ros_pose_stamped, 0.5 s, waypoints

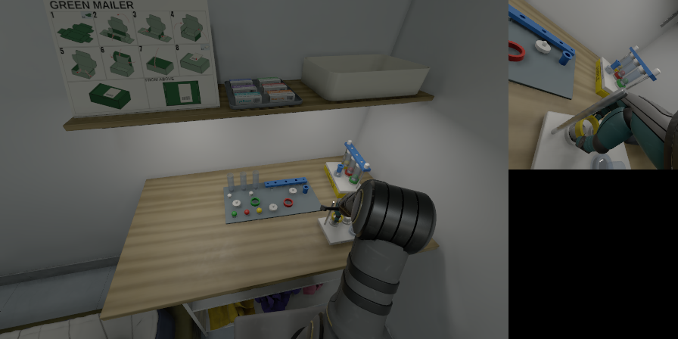R 469 -228 67, 0 0 -100, 86 -51 0, 36, tips 13 14 104, 18 62 105, 3 63 105. Base. Camera 24 150 709, 76 -8 -64, -10 -99 0
pose: {position: {x: 0.4690, y: -0.2281, z: 0.0671}, orientation: {x: 0.867, y: 0.497, z: 0.001, w: 0.001}}
gripper: {position: 0.0359}
thumb: {thumb_x: 0.0126, thumb_y: 0.0140, thumb_z: 0.1045}
index: {index_x: 0.0175, index_y: 0.0617, index_z: 0.1054}
middle: {middle_x: 0.0029, middle_y: 0.0632, middle_z: 0.1055}
base: {forward: 0.0000, left: 0.0000, turn_left: 0.000}

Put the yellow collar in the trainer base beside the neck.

pose: {position: {x: 0.4715, y: -0.2273, z: 0.0512}, orientation: {x: 0.868, y: 0.497, z: 0.001, w: 0.001}}
gripper: {position: 0.0209}
thumb: {thumb_x: 0.0131, thumb_y: 0.0280, thumb_z: 0.1023}
index: {index_x: 0.0170, index_y: 0.0531, index_z: 0.1041}
middle: {middle_x: 0.0033, middle_y: 0.0577, middle_z: 0.1043}
base: {forward: 0.0001, left: 0.0001, turn_left: 0.000}
